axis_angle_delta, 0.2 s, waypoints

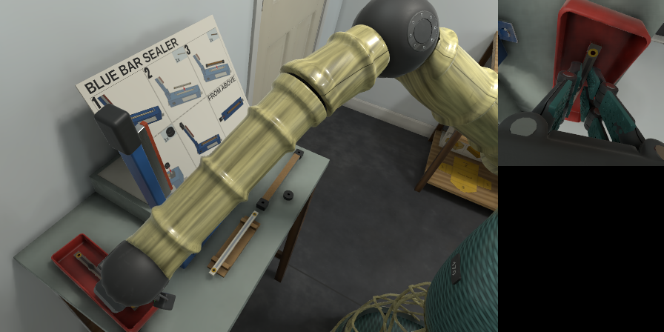R 788 303 39, 44 -9 -89, 20 98 0, 11. Camera 503 452 657, 23 -66 -72, -91 -40 8

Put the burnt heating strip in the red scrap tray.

position: 0.0 0.1 -0.7; rotation: 0.36 -0.29 0.89 0.1; gripper: 0.0
